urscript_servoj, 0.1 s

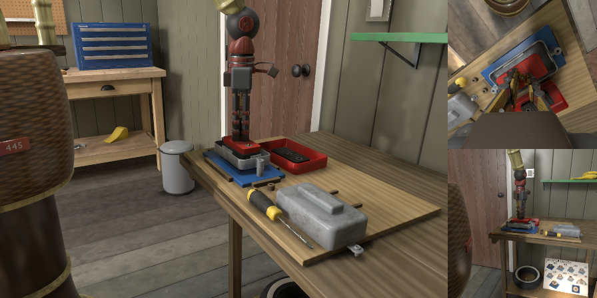R joints -51 38 36 74 0 32 -166, 419 487 114, 0 0 -100, -61 79 0, 19. Torso joints 396. Base. Camera 956 -169 377, -63 69 -34, 74 67 0
servoj([-0.8963, 0.6630, 0.6335, 1.2888, 0.0016, 0.5540, -2.9057])
rq_move(218)
set_torso([0.396])
set_base([0.000, 0.000, 0.0000])

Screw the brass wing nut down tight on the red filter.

servoj([-0.8967, 0.6628, 0.6331, 1.2884, 0.0030, 0.5533, -2.9058])
rq_move(236)
set_base([0.000, 0.000, -0.0002])
